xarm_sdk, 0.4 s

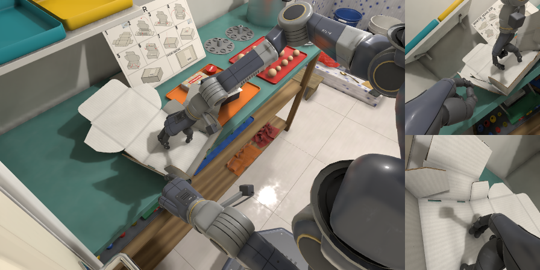R 546 -6 838, 8 -5 -100, 65 76 2, 56, tips 13 10 124, 24 81 125, 6 82 125, -10 41 65, -22 39 59. L 385 189 918, 34 -6 -94, -92 18 -35, 0, tips 33 -78 94, 30 -109 122, 5 -40 64, -10 -37 59, -22 -37 54. Base. Camera 162 411 1544, 36 -54 -76, -82 -58 2
right.set_servo_cartesian([545.9, -6.2, 837.5, 179.1, 5.6, 139.2])
right.set_gripper_position(500)
right.move_thumb(12.6, 10.3, 124.1)
right.move_index(23.8, 81.5, 124.9)
right.move_middle(6.2, 82.2, 125.1)
right.move_ring(-9.6, 40.7, 64.6)
right.move_little(-21.7, 39.0, 58.9)
left.set_servo_cartesian([385.3, 188.6, 917.8, -159.7, 0.3, -100.8])
left.set_gripper_position(0)
left.move_thumb(32.8, -78.2, 94.5)
left.move_index(30.4, -108.8, 121.8)
left.move_middle(5.3, -40.3, 63.9)
left.move_ring(-10.1, -37.3, 58.9)
left.move_little(-21.6, -37.5, 54.1)
base.move(0.0, 0.0, 0.0)

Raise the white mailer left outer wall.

right.set_servo_cartesian([546.2, -8.5, 827.9, 178.6, 5.4, 139.2])
right.set_gripper_position(491)
right.move_thumb(14.8, 12.3, 124.3)
right.move_index(24.1, 82.2, 125.0)
right.move_middle(6.2, 82.1, 125.0)
right.move_ring(-9.7, 40.8, 64.0)
right.move_little(-21.4, 39.0, 58.5)
left.set_servo_cartesian([430.1, 173.9, 960.1, -166.6, 0.6, -113.5])
left.set_gripper_position(2)
left.move_thumb(32.7, -78.9, 95.2)
left.move_index(29.7, -110.7, 121.3)
left.move_middle(5.4, -39.9, 64.2)
left.move_ring(-10.2, -37.3, 58.9)
left.move_little(-21.3, -37.5, 53.9)
